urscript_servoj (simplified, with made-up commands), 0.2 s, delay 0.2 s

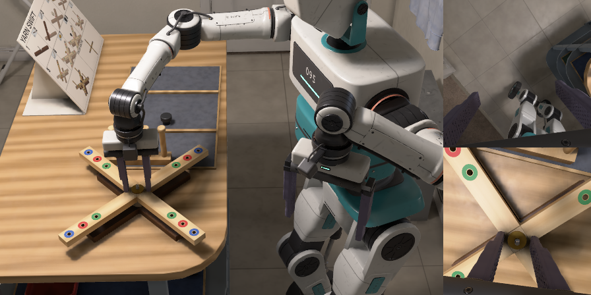R joints 93 17 -99 66 -84 84 -23, 565 -102 72, 0 0 -100, -95 31 0, 44. L joints 169 74 -132 111 -60 115 -102, 310 391 321, 0 0 -100, 67 -74 0, 128. Torso joints 381. Base. Camera 789 1193 1287, -25 -72 -65, -94 35 -3
right: servoj([1.6266, 0.2921, -1.7222, 1.1496, -1.4695, 1.4719, -0.4047])
right: rq_move(167)
left: servoj([2.9443, 1.2838, -2.3123, 1.9322, -1.0424, 2.0100, -1.7730])
left: rq_move(0)
set_torso([0.381])
set_base([0.000, 0.000, 0.0000])

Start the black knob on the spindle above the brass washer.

right: servoj([1.7168, 0.3916, -1.6834, 1.2642, -1.4287, 1.5594, -0.4298])
left: servoj([2.9447, 1.2827, -2.3119, 1.9330, -1.0413, 2.0097, -1.7715])
set_base([0.000, 0.000, -0.0001])
